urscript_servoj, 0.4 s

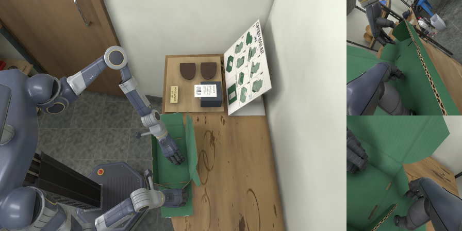R joints 46 21 -61 102 12 -75 24, 501 -152 890, 1 14 -99, 100 -3 1, 55, tips 15 15 125, 21 85 126, 4 84 125, -13 83 122, -28 87 109. L joints 23 95 -136 87 59 0 11, 520 43 876, 36 1 -93, -16 99 -5, 81, tips 10 6 123, 17 -85 126, 4 -96 125, -12 -97 122, -28 -97 106. Torso joints 624. Base. Camera 564 -340 2022, -2 46 -89, 99 -11 -8
servoj([0.8063, 0.3688, -1.0584, 1.7884, 0.2172, -1.3046, 0.4212]) # right
rq_move(110) # right
set_thumb([0.015, 0.015, 0.125]) # right
set_index([0.021, 0.085, 0.126]) # right
set_middle([0.004, 0.084, 0.125]) # right
set_ring([-0.013, 0.083, 0.122]) # right
set_little([-0.028, 0.087, 0.109]) # right
servoj([0.3987, 1.6593, -2.3820, 1.5124, 1.0309, -0.0010, 0.1997]) # left
rq_move(39) # left
set_thumb([0.010, 0.006, 0.123]) # left
set_index([0.017, -0.085, 0.126]) # left
set_middle([0.004, -0.096, 0.125]) # left
set_ring([-0.012, -0.097, 0.122]) # left
set_little([-0.028, -0.097, 0.106]) # left
set_torso([0.624])
set_base([0.000, 0.000, 0.0000])

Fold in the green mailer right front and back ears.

servoj([0.7999, 0.3783, -1.0552, 1.7792, 0.2262, -1.3071, 0.4239]) # right
rq_move(92) # right
set_thumb([0.015, 0.009, 0.125]) # right
set_index([0.022, 0.085, 0.126]) # right
set_middle([0.004, 0.086, 0.125]) # right
set_ring([-0.013, 0.086, 0.122]) # right
set_little([-0.028, 0.088, 0.109]) # right
servoj([0.3670, 1.6343, -2.4188, 1.4706, 1.0361, 0.0164, 0.2044]) # left
rq_move(34) # left
set_thumb([0.015, 0.001, 0.124]) # left
set_index([0.021, -0.096, 0.126]) # left
set_little([-0.027, -0.097, 0.106]) # left
set_torso([0.623])
set_base([0.000, 0.000, -0.0004])
